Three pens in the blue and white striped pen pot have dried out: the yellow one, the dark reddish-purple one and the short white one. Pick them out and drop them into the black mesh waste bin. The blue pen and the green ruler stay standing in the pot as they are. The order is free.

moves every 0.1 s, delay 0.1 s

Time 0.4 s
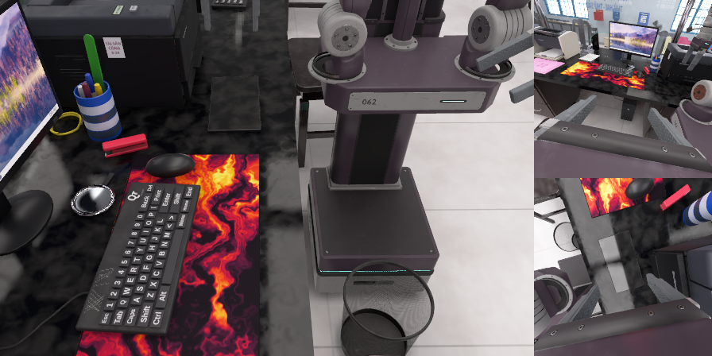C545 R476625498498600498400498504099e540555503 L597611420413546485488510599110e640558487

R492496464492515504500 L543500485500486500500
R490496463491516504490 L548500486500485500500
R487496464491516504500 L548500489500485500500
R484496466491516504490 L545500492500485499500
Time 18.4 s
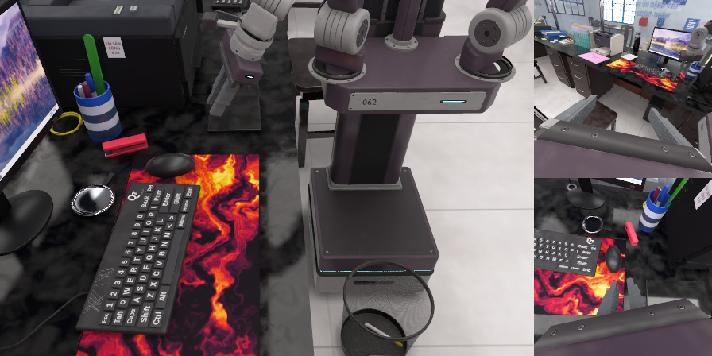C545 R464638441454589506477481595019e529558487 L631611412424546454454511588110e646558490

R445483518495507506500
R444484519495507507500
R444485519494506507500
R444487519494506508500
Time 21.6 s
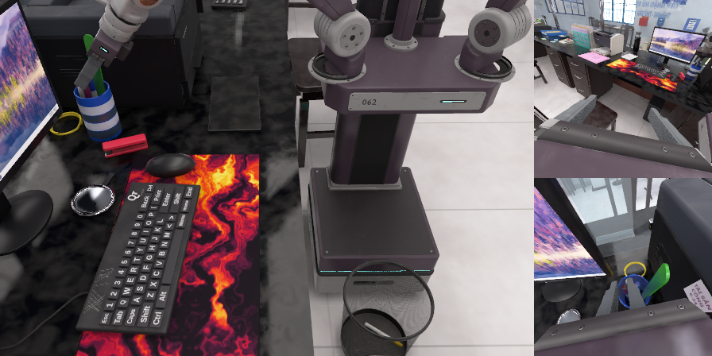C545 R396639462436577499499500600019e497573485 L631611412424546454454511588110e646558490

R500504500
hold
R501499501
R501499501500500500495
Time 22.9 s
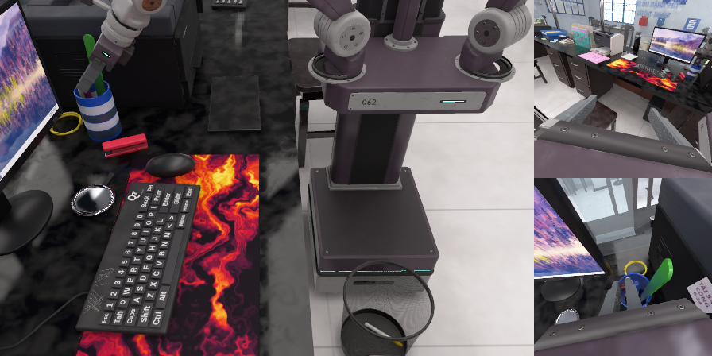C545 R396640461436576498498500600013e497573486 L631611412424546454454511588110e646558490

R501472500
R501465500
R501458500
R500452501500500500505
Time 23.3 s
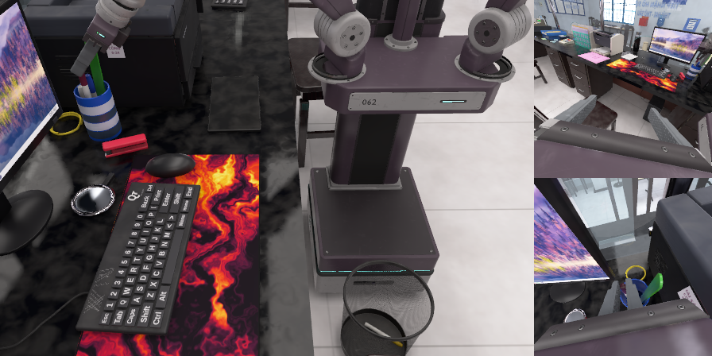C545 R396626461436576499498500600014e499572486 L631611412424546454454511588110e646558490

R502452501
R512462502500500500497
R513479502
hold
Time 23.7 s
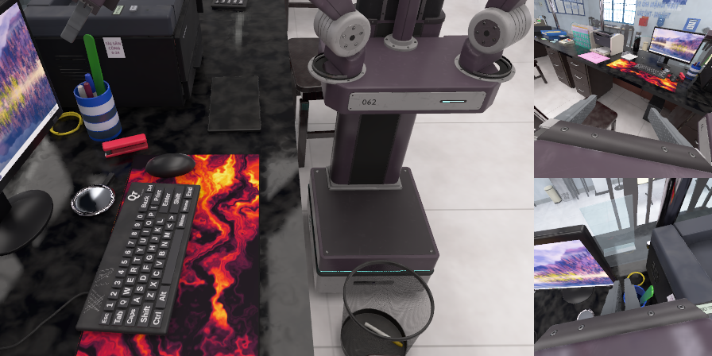C545 R398609462436577498498500600009e500570487 L631611412424546454454511588110e646558490

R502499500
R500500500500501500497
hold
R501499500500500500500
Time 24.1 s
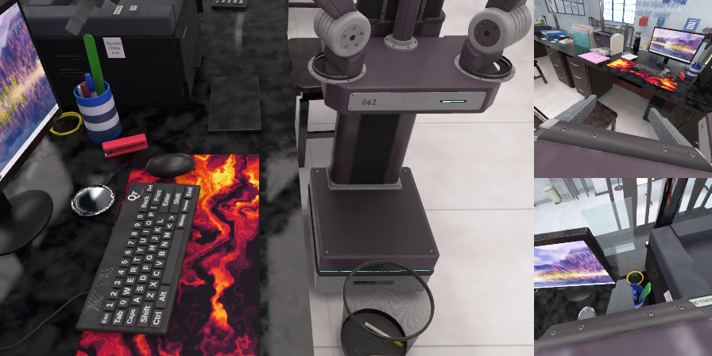C545 R399608462436577499498500600000e500570486 L631611412424546454454511588110e646558490

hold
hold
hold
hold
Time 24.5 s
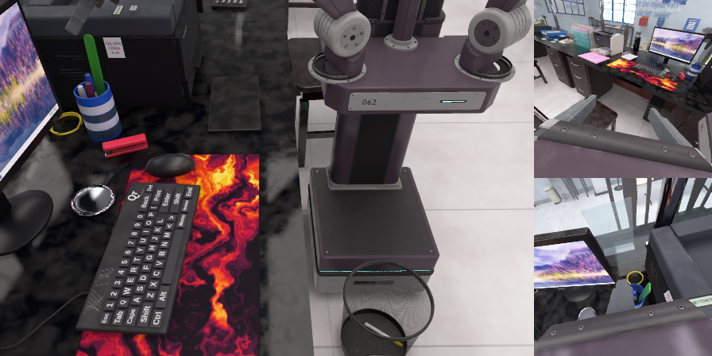C545 R399608462436577499498500600000e500570486 L631611412424546454454511588110e646558490

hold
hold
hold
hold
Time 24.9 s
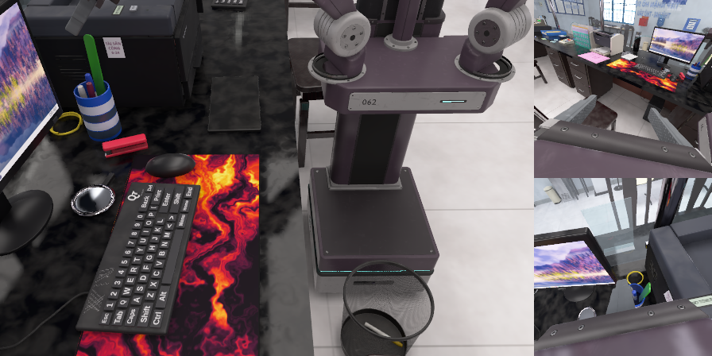C545 R399608462436577499498500600000e500570486 L631611412424546454454511588110e646558490

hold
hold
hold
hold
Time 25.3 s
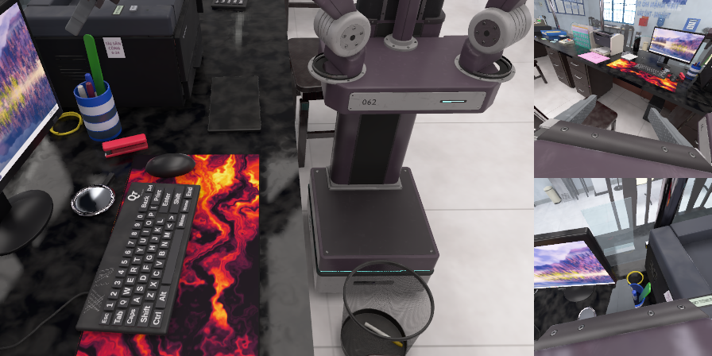C545 R399608462436577499498500600000e500570486 L631611412424546454454511588110e646558490

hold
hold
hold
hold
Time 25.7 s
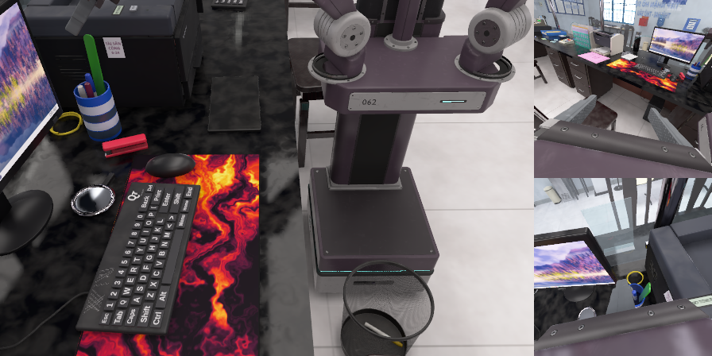C545 R399608462436577499498500600000e500570486 L631611412424546454454511588110e646558490

hold
R500505499500497499510
R499514497500494497517
R498525496501491496500
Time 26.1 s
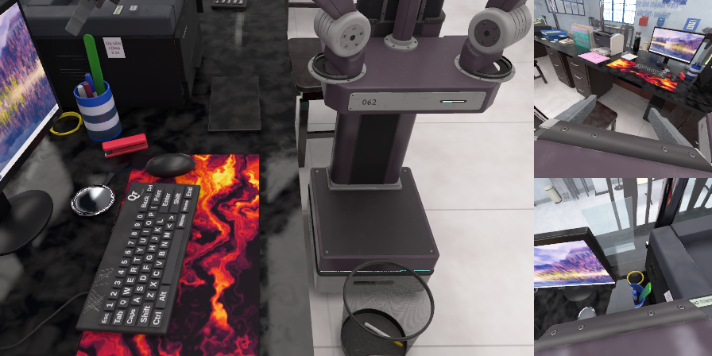C545 R399609462436577498497500600000e500571487 L631611412424546454454511588110e646558490

R498532495501490495500
R498536496500492496500
R499536497500494497500
R500530498
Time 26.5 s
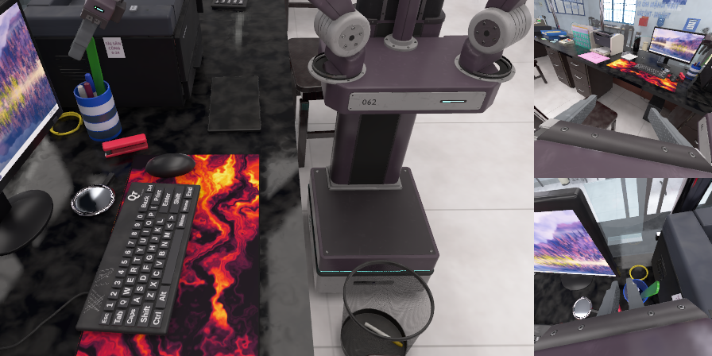C545 R398624460443581490483500599017e497573487 L631611412424546454454511588110e646558490

R500521499500499500503
R501510500500499500500
hold
hold
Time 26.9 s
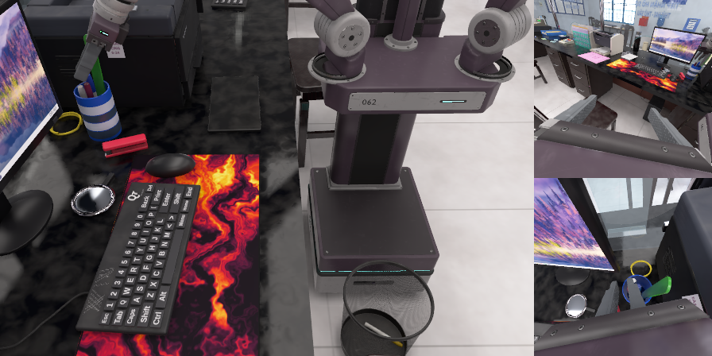C545 R397632459443582489481500598020e496573487 L631611412424546454454511588110e646558490

R501499500
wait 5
R502498501
hold
hold
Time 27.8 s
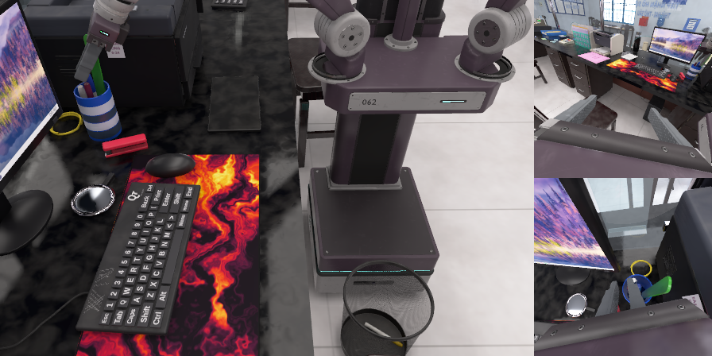C545 R398632459444582489481500598020e496573488 L631611412424546454454511588110e646558490

hold
R500504499
R499510499
R499511499
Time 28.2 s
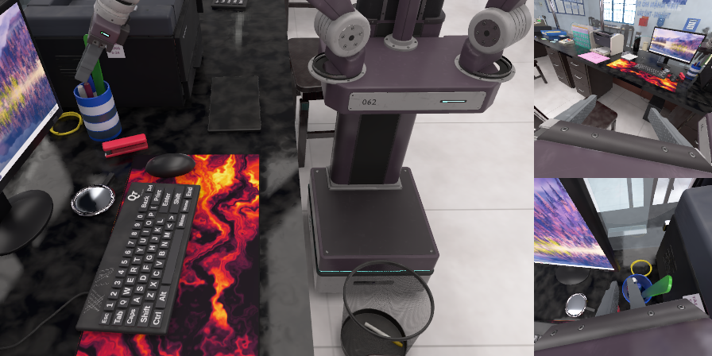C545 R398633459444582489481500598020e496573488 L631611412424546454454511588110e646558490

R500507500
R500503503
R500500506
R500499507
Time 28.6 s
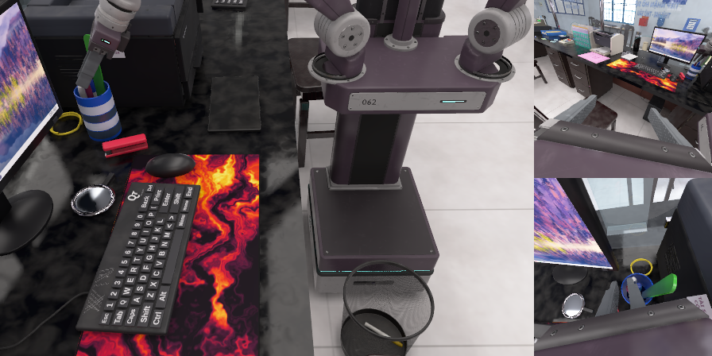C545 R397636459444582489481500598020e495574487 L631611412424546454454511588110e646558490

R500500505
R500505503
R501511501
R501511500
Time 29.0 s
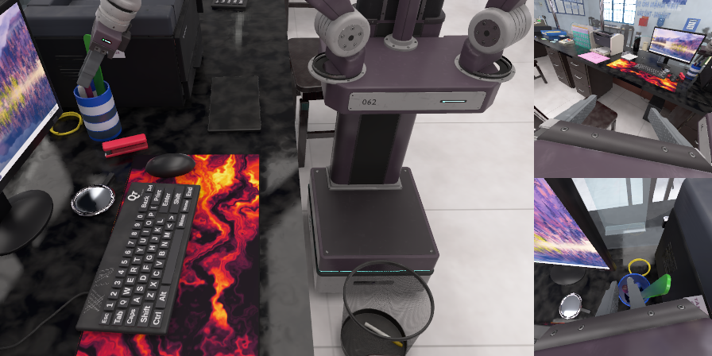C545 R397639461444582489481500598020e495574488 L631611412424546454454511588110e646558490

R501508500
hold
hold
hold
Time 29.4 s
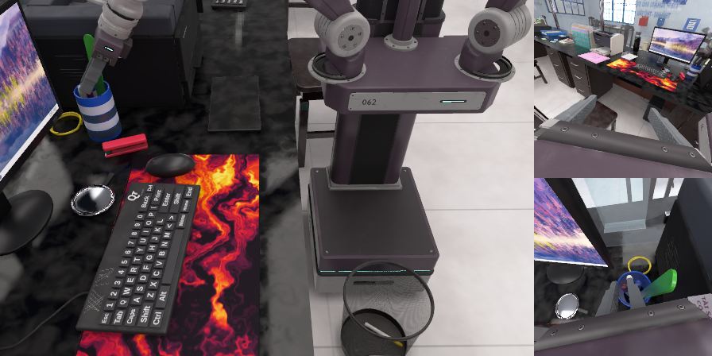C545 R397641461444582489481500598020e495574488 L631611412424546454454511588110e646558490

R501499500500501500495
hold
hold
R501499500499500500495
hold
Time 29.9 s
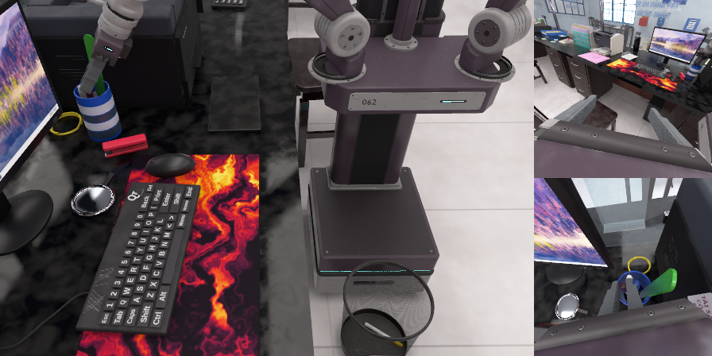C545 R397641461444582490482500598014e495574488 L631611412424546454454511588110e646558490

hold
R501494501
R501486501500500500496
R500478500
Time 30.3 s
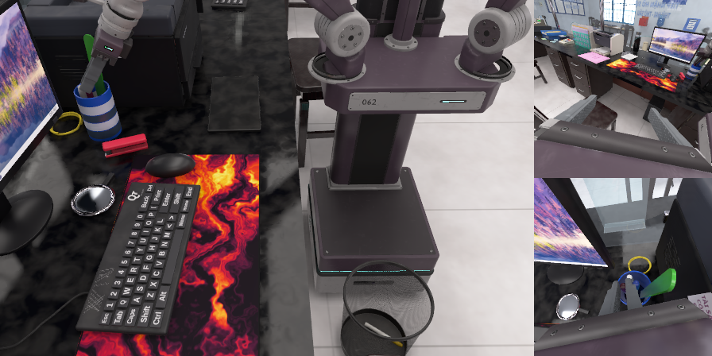C545 R397641461444582489482501598013e495574488 L631611412424546454454511588110e646558490

R501474500
R501469500
R501462500
R501455500500500500505
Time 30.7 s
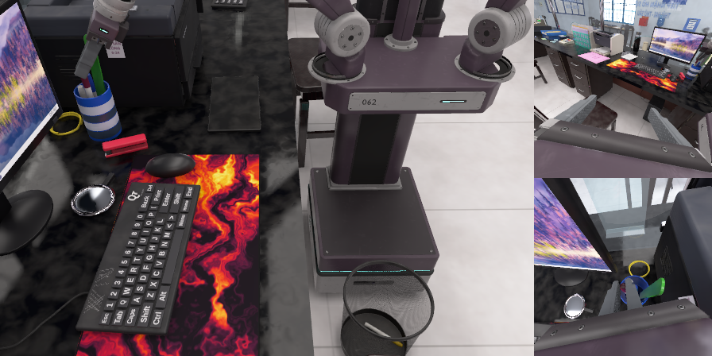C545 R397628461444582489482501598013e496573488 L631611412424546454454511588110e646558490

R500451500
R506456503
R516467509
R522478512
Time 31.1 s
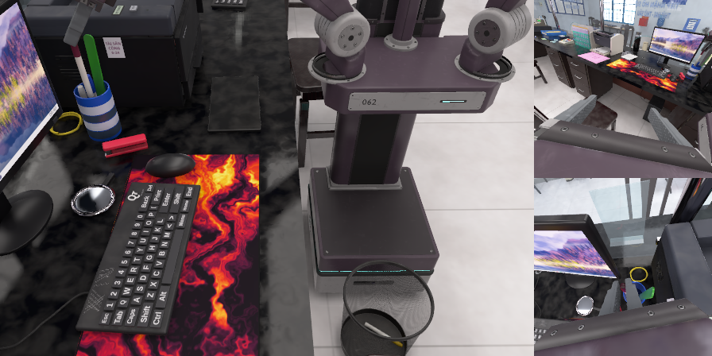C545 R398612461444582489481501598013e494575488 L631611412424546454454511588110e646558490

R522487511
R515494507
R507498503
hold
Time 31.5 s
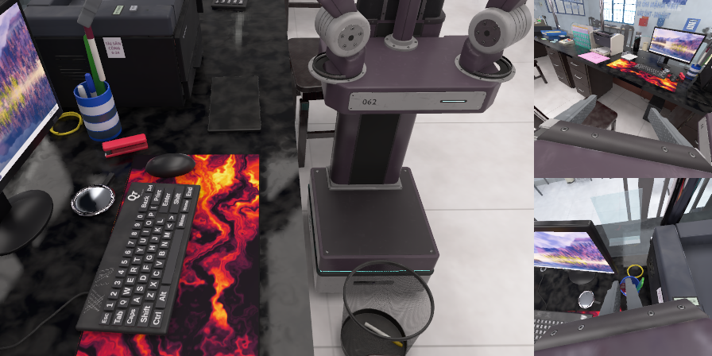C545 R405605466443581489481501598013e502568491 L631611412424546454454511588110e646558490

hold
hold
hold
hold
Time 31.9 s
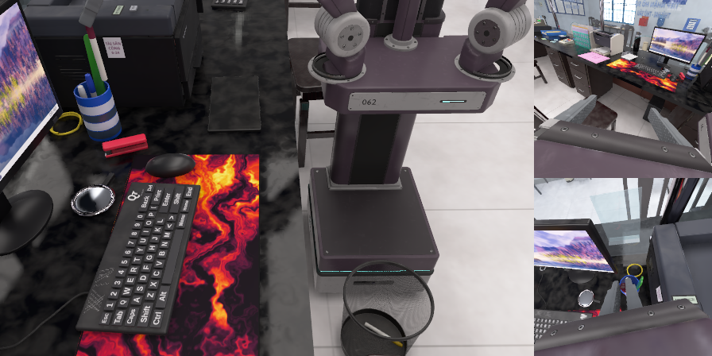C545 R406605466444582489482501598013e502568491 L631611412424546454454511588110e646558490

hold
hold
hold
R510499493501499498500
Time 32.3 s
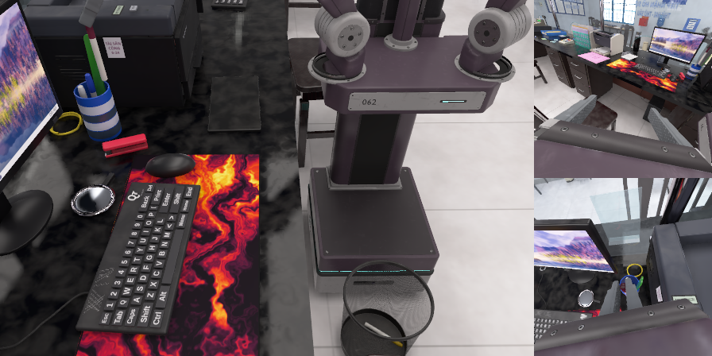C545 R406605466444582489482501598013e502568491 L631611412424546454454511588110e646558490

R522499486501499496500
R534500478501499494500
R544501474502498492500
R550502472502497492500
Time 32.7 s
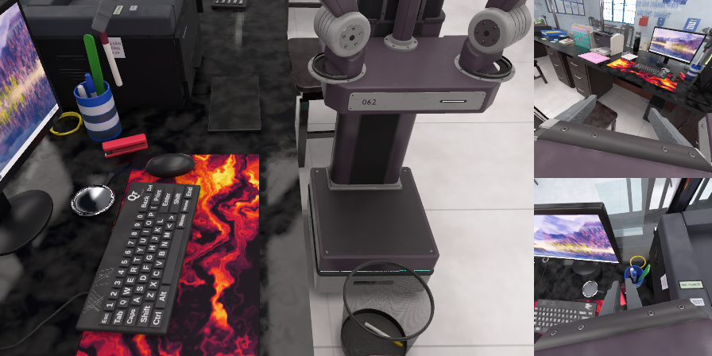C545 R418606457450586490480500598013e508565489 L631611412424546454454511588110e646558490

R553502474502498492500
R555503476503498491500
R556504478503497491500
R557506479503497492500
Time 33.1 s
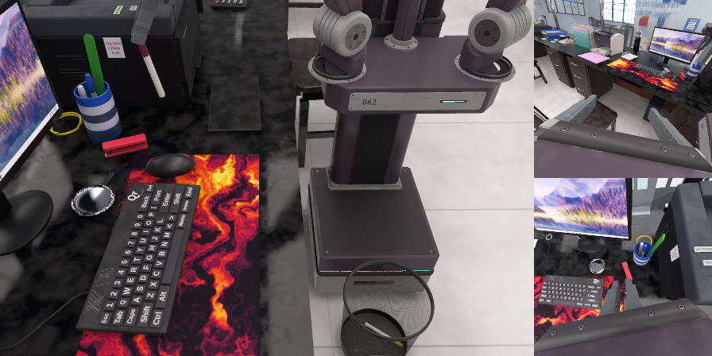C545 R438607448459591492477498597013e516562488 L631611412424546454454511588110e646558490

R557507481504497493500
R557509484504496493500
R557511486504496494500
R557513487504495495500
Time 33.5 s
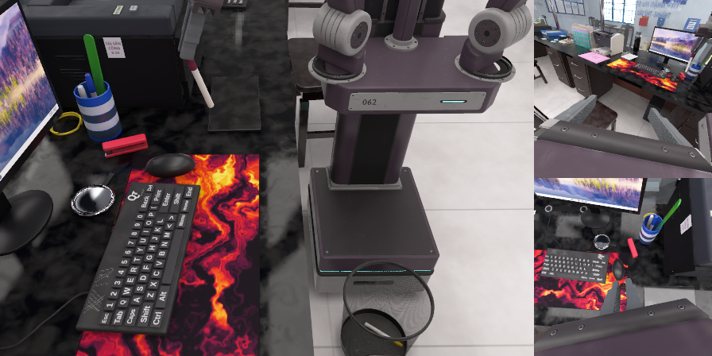C545 R464611440467594496471494596013e528558489 L631611412424546454454511588110e646558490

R556515488504495495500
R555517490504494495500
R555520491503493496500
R554524492503492497500
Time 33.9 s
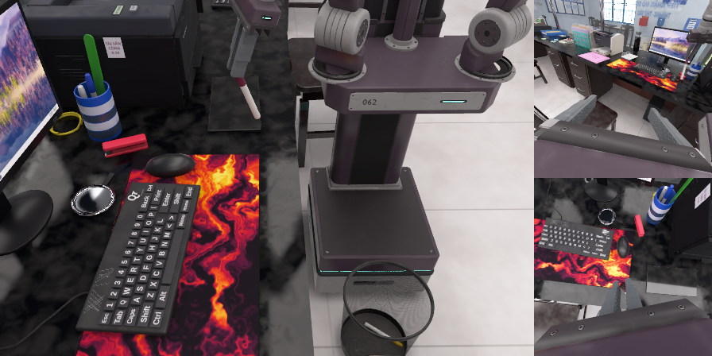C545 R487618435472596499463490592013e536556493 L631611412424546454454511588110e646558490

R552526492502492497500
R550529492502492498500
R548531492501491498500
R547534492501490498500
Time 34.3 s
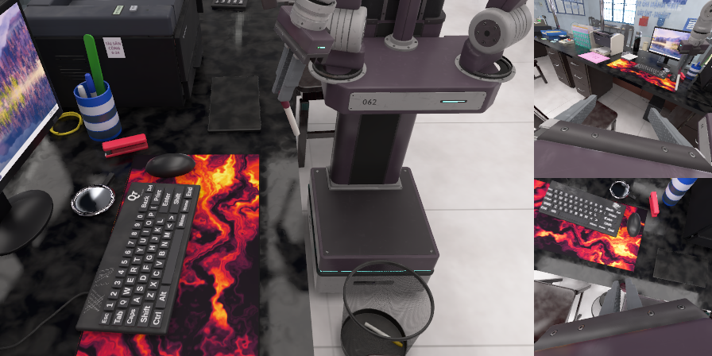C545 R506629432472596499454487588013e539556494 L631611412424546454454511588110e646558490

R546535492500490499500
R544537492499490499500
R543538492499490499500
R543539491498490499500
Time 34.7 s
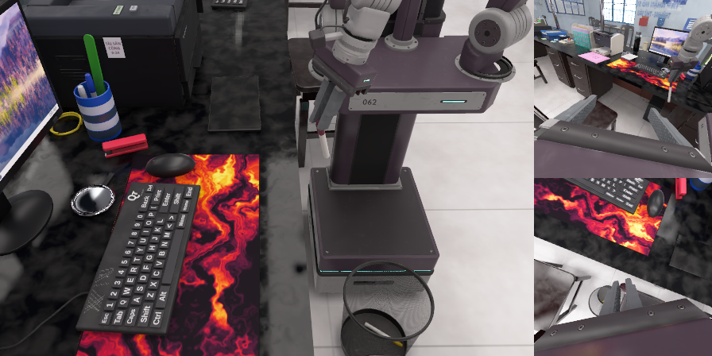C545 R525644429472596496442487580013e541556492 L631611412424546454454511588110e646558490

R542540491498489499500
R541541491498489499500
R540541490498489499500
R539542491498489500500
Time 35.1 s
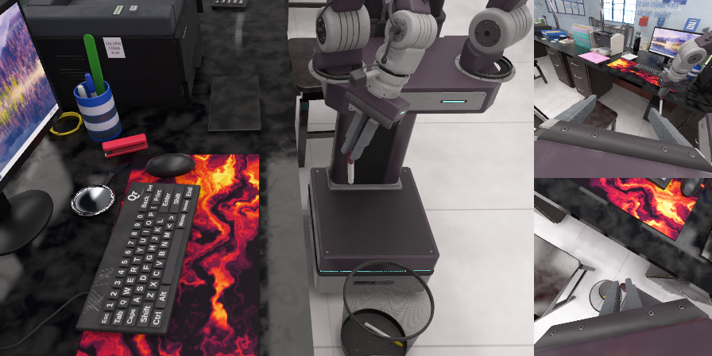C545 R542661425472596490430488571013e546558484 L631611412424546454454511588110e646558490

R539543491498488500500
R538544492499488500500
R537544493499488499500
R535546494499488500500
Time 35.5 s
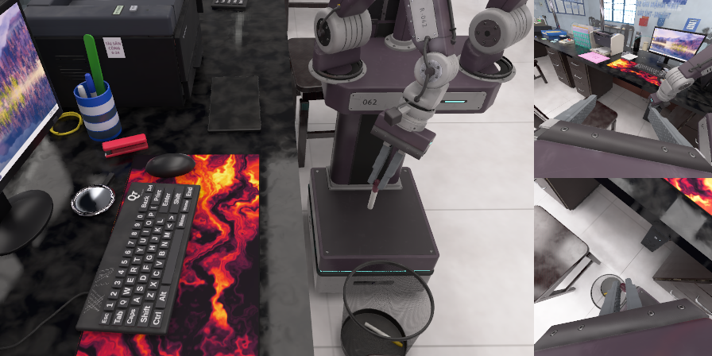C545 R558679421473595484420487558013e556565471 L631611412424546454453511588110e646558490

R534547494500488500500
R531548496500488501500
R529550497500489501500
R527551498499489502500
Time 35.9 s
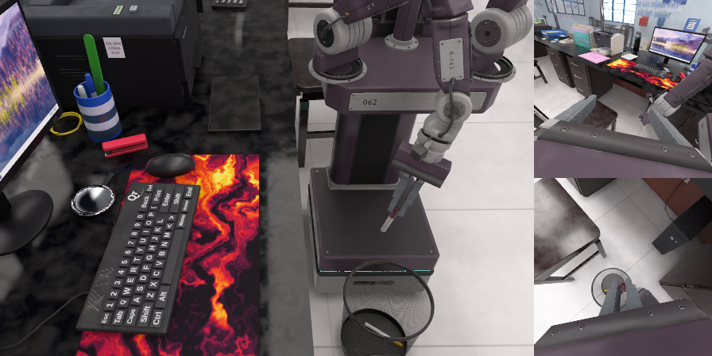C545 R571699419473594480412485544013e570578460 L631611412424546454453511588110e646558490

R524552498499488502500
R521553498499488502500
R519554498498488502500
R517555498497488503500
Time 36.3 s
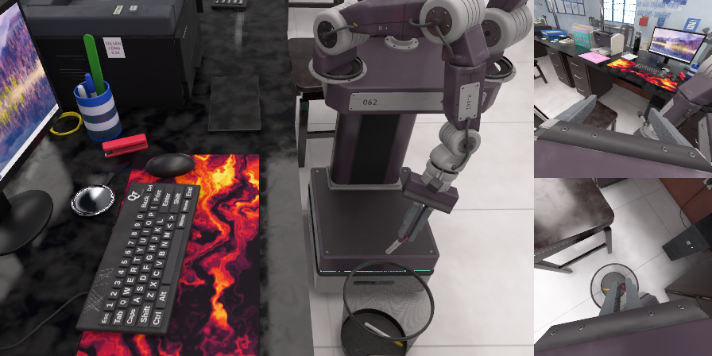C545 R582724418473593474406480527013e585602453 L631611412424546454453511588110e646558490

R515555498496488503500
R513555498495488502500
R511554497494488501500
R508551498495491500500
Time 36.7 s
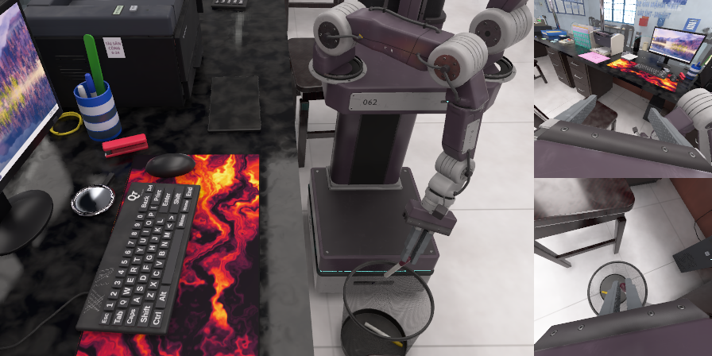C545 R587745418473590466404476515013e592619453 L631611412424546454454510588110e646558490

R505547498497495500500
R503538499
R501528500499498499500
R500515500
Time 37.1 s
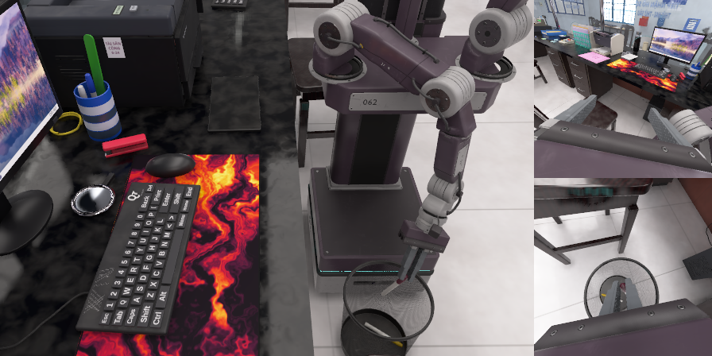C545 R588763417474588461403476509013e593640456 L631611412424546454454510588110e646558490

hold
hold
hold
hold
hold
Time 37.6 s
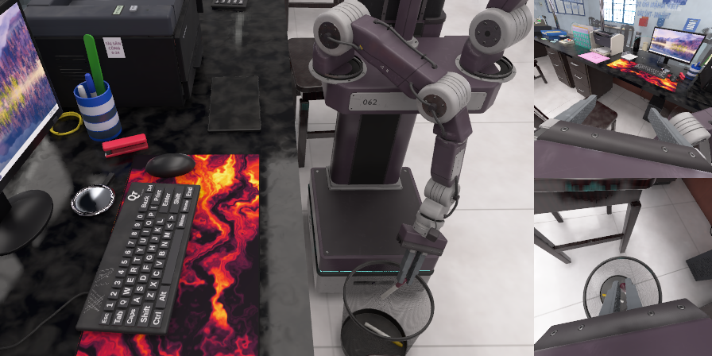C545 R588765417475588460403477508013e592644456 L631611412424546454454510588110e646558490

hold
R499500500
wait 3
R500499501500500500510
R500499501500500500506
hold
hold
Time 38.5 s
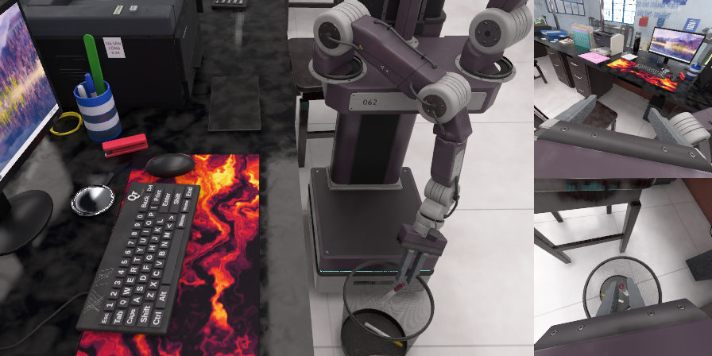C545 R588765417475588460403476508019e592644456 L631611412424546454454510588110e646558490

R498494498500502500500
R497483496500505499500
R494470493500508499500
R490459491500511499500
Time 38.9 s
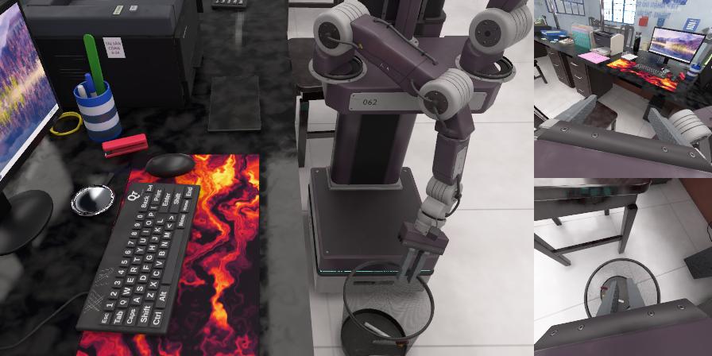C545 R587759415474588461404478514019e592637454 L631611412424546454454510588110e646558490

R485452490500514499500
R482448491500515499500
R479447492500515499500
R476447494500516499500
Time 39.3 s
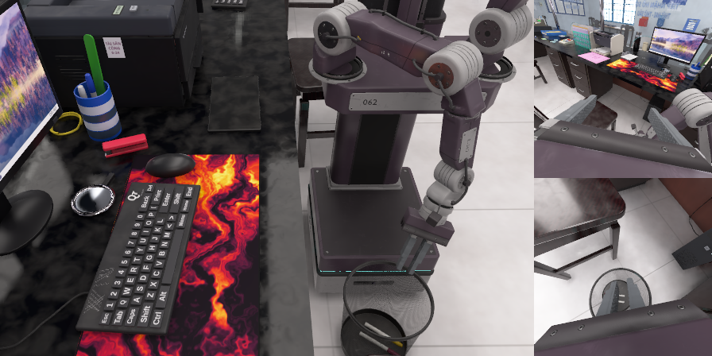C545 R582741411469589466407480531019e589622450 L631611412424546454454510588110e646558490

R474448496499516499500
R471449498499515500500
R469450499499516500500
R467451501499516500500
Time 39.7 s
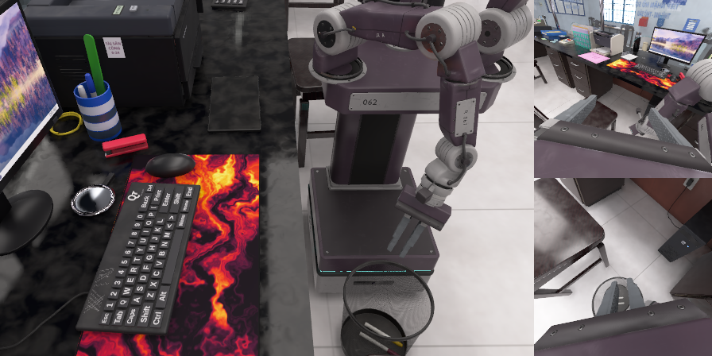C545 R570716409464589473417483553019e579598450 L631611412424546454454510588110e646558490

R465452503499516500500
R464453504499516500500
R462455506500517500500
R460456507500517500500
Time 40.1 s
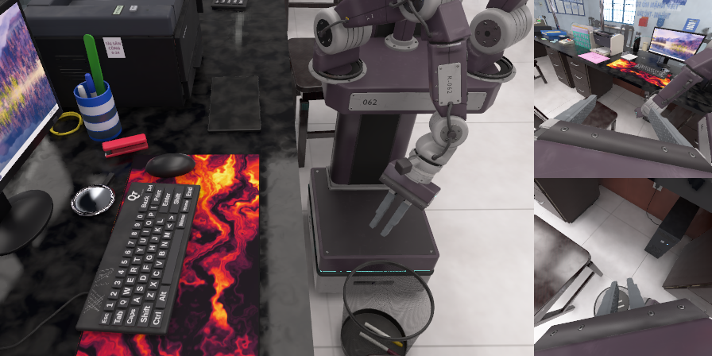C545 R557699410461590479429485569019e570585453 L631611412424546454454510588110e646558490

R459458508499517501500
R459459509499517501500
R458460511500517501500
R457460511500517501500
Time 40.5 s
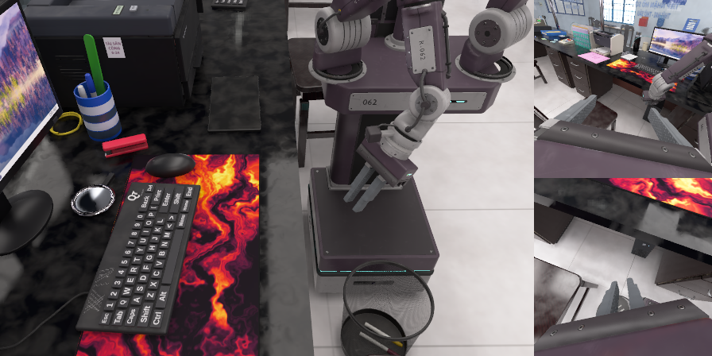C545 R538680414457590489450487586019e555571461 L631611412424546454454510588110e646558490

R456462511500517502500
R455463510500517502500
R454464509500516503500
R452465509500516503500
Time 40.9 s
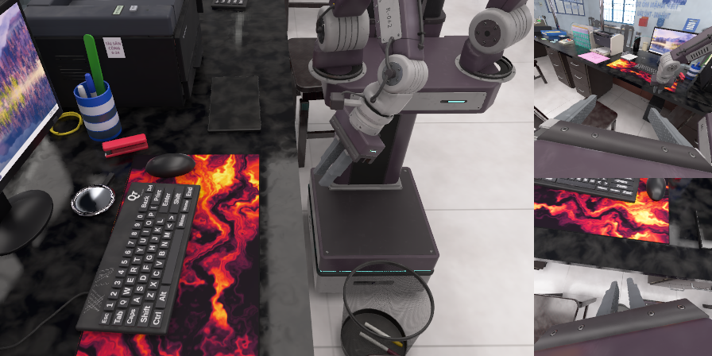C545 R520664418455589499472487595019e545564468 L631611412424546454454510588110e646558490

R451466509501515504500
R451467509501515505500
R450469509501515506500
R449470508500514507500
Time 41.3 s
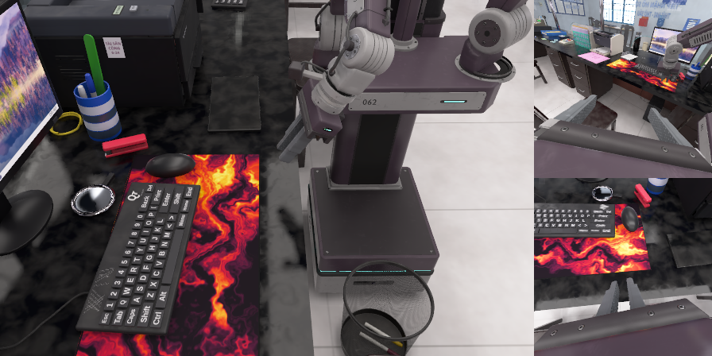C545 R502652421452587509491485598019e540563471 L631611412424546454454511588110e646558490

R448472509501514508500
R447473510501514508500
R446475512502513509500
R445476513502512510500
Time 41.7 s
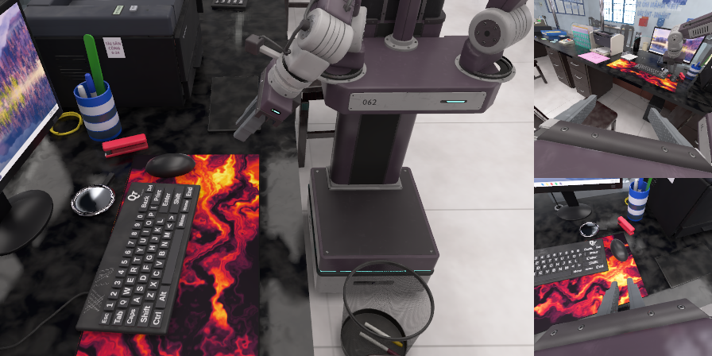C545 R481641424447582519512485598019e533564470 L631611412424546454454511588110e646558490

R445478514502512511500
R445479515502513512500
R445481517502513513500
R445483519503512513500
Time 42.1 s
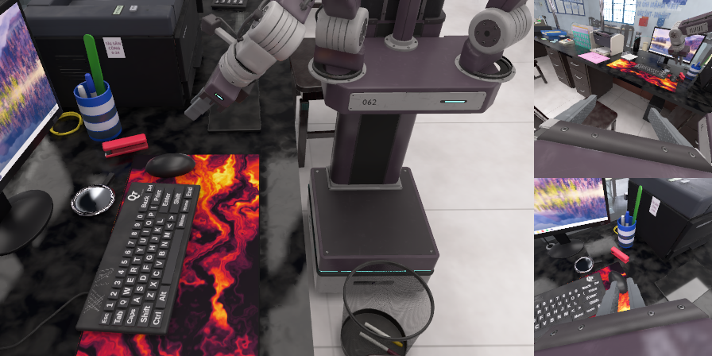C545 R458632430440574532532485594019e525568466 L631611412424546454454511588110e646558490

R445484520504511514500
R445486521504511514500
R445488522504510515500
R445490524505510517500
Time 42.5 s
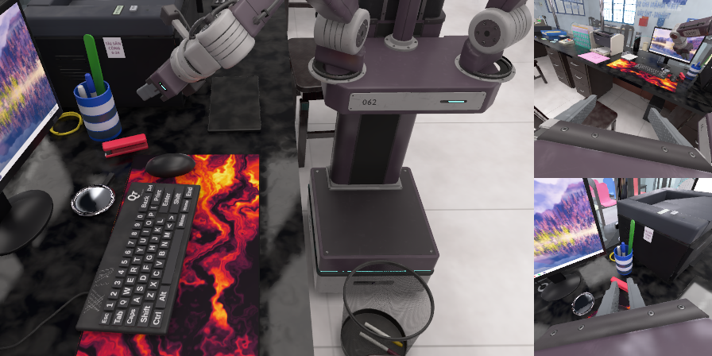C545 R435626438435561546550488586019e515576461 L631611412424546454454511588110e646558490

R446493525506509518500
R446495525506507518500
R448499525506505517500
R452504525506504515500
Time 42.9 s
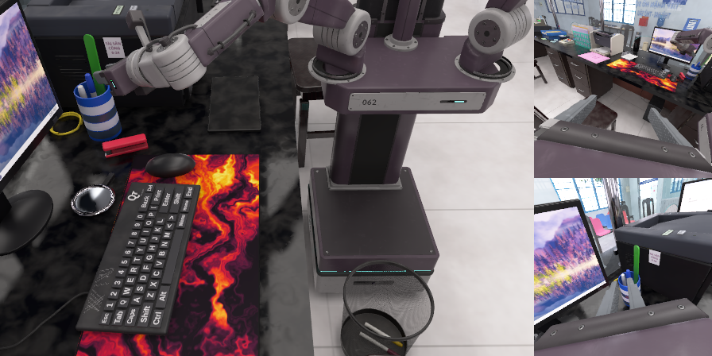C545 R410624450429538559563496577019e500591457 L631611412424546454454511588110e646558490

R457509525505502512500
R462512526503500508500
R469512524502500504500
R477510519
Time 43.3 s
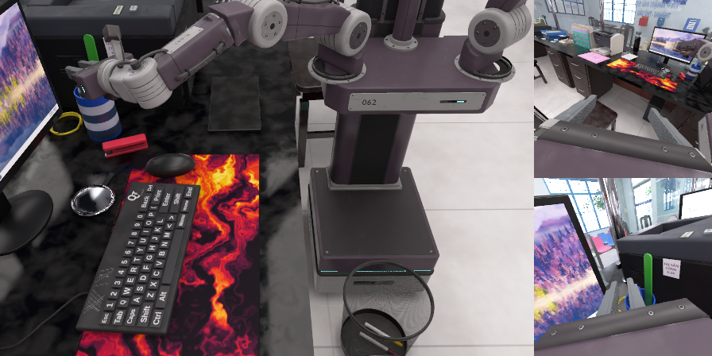C545 R395628459427527563565500576019e492600458 L631611412424546454454511588110e646558490

R486507512
R494503505500499501500
hold
hold
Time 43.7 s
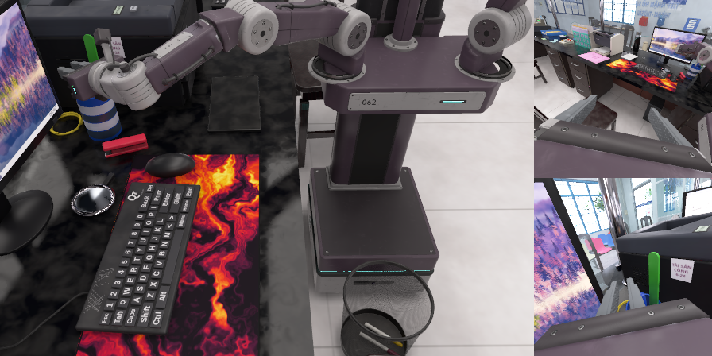C545 R390631463427526563565500576019e488604460 L631611412424546454454511588110e646558490

hold
hold
R501498501
hold
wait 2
